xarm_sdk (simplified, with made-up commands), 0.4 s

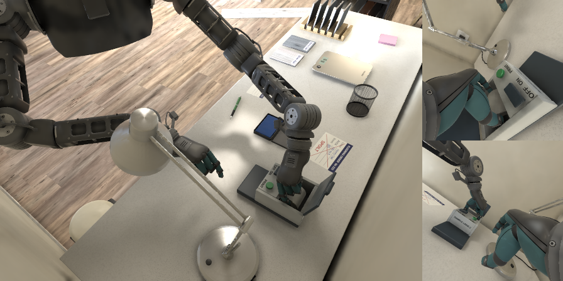R 572 138 123, 43 27 -86, 72 47 50, 41, tips 15 8 124, 15 85 126, 6 44 74, -10 40 66. L 706 337 74, 32 19 -93, -51 86 0, 39, tips 15 -10 124, 14 -82 125, 6 -45 63, -10 -43 56. Camera 1008 -15 823, -60 22 -77, 40 91 -5
right.set_servo_cartesian([571.8, 137.7, 123.3, 149.8, 0.4, 122.9])
right.set_gripper_position(366)
right.move_thumb(14.7, 8.0, 124.2)
right.move_index(15.2, 84.8, 125.7)
right.move_middle(6.0, 43.8, 74.4)
right.move_ring(-10.0, 40.1, 66.0)
left.set_servo_cartesian([705.7, 336.7, 73.9, 179.9, 21.5, -149.6])
left.set_gripper_position(346)
left.move_thumb(14.9, -9.7, 124.5)
left.move_index(14.4, -82.2, 125.5)
left.move_middle(6.0, -45.3, 63.0)
left.move_ring(-9.9, -42.6, 55.7)

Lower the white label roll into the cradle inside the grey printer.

right.set_gripper_position(362)
right.move_thumb(14.8, 8.6, 124.5)
right.move_index(15.3, 85.0, 125.7)
right.move_middle(6.0, 43.3, 74.3)
right.move_ring(-10.0, 40.6, 66.1)
left.set_servo_cartesian([704.7, 336.8, 79.1, 179.9, 21.5, -149.6])
left.set_gripper_position(384)
left.move_thumb(14.7, -6.9, 124.4)
left.move_index(14.4, -85.5, 125.4)
left.move_middle(6.0, -45.4, 63.0)
left.move_ring(-9.9, -42.6, 55.6)
